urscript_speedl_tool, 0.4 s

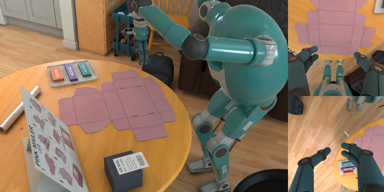R -5 676 1697, 0 100 -5, 28 -5 -96, 26, tips 0 -22 145, 12 21 147, -12 21 147. L 9 715 1247, 0 100 0, -29 0 96, 92, tips 0 55 145, 12 -54 147, -12 -54 147. Base. Camera 970, 2 60 80, 100 -4 0

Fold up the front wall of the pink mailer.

speedl(in_tool([-0.023, 0.031, 0.139, -0.16, 0.00, -0.14]), a=5) # right
rq_move(201) # right
set_thumb([0.000, 0.000, 0.000]) # right
set_index([0.000, 0.000, 0.000]) # right
set_middle([0.000, 0.000, 0.000]) # right
speedl(in_tool([0.000, 0.000, 0.000, 0.00, 0.00, 0.00]), a=5) # left
rq_move(68) # left
set_thumb([0.000, 0.000, 0.000]) # left
set_index([0.000, 0.000, 0.000]) # left
set_middle([0.000, 0.000, 0.000]) # left
set_base([0.000, 0.000, 0.000])
